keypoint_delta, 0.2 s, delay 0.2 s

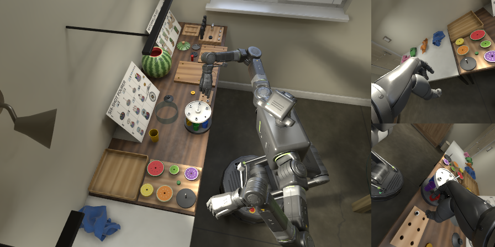R 107 1183 1011, 0 100 -2, -12 -2 -99, 23, tips 15 20 124, 15 74 126, 7 43 75, -10 40 66, -21 39 59. L 102 994 262, 0 100 0, 99 0 12, 33, tips 15 -13 125, 15 -80 126, 6 -43 74, -10 -41 66, -22 -39 59. Base. Camera 1314, -2 83 55, 100 3 0

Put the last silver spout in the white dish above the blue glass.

R504565515507499508492500502t500500500i500500500m500500499r500500500l499500500 L500500500504500500495500499t500500500i500501500m500500500r500500499l500500500 B500500500
